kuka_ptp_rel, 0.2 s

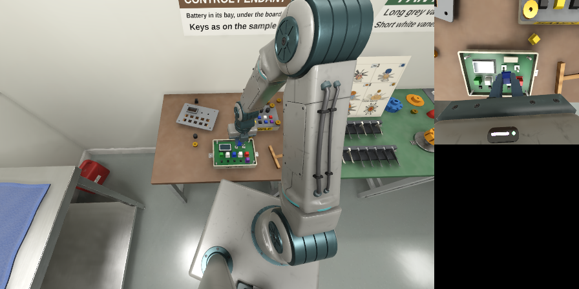R joints -30 34 3 129 -6 17 11, 383 206 91, 0 0 -100, 46 -89 0, 15. Torso joints 572. Base. Camera -16 172 785, 45 16 -88, 33 -94 0

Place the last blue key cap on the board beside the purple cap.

PTP_REL {A1 -1.49, A2 -1.54, A3 -1.21, A4 6.67, A5 1.12, A6 -5.39, A7 2.61}
GRIP(11.3)
